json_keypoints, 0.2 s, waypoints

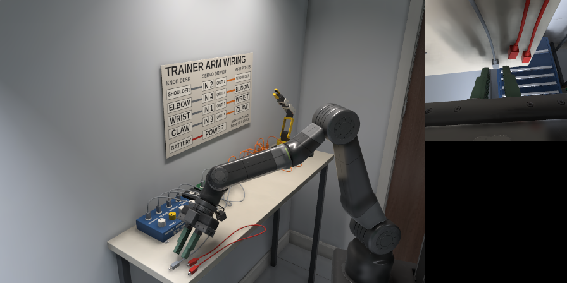R 592 376 856, 26 65 -71, -93 37 0, 21. Base. Camera 247 1079 1463, 32 -89 -34, -94 -33 -1
{"arm": {"points": [560.1, 298.0, 940.9, 610.5, 368.6, 855.6, 572.7, 383.9, 855.6]}, "base": [0.0, 0.0, 0.000]}

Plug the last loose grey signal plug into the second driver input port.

{"arm": {"points": [565.5, 311.1, 926.5, 615.9, 381.7, 841.2, 578.1, 397.0, 841.2]}, "base": [0.0, -0.1, 0.000]}
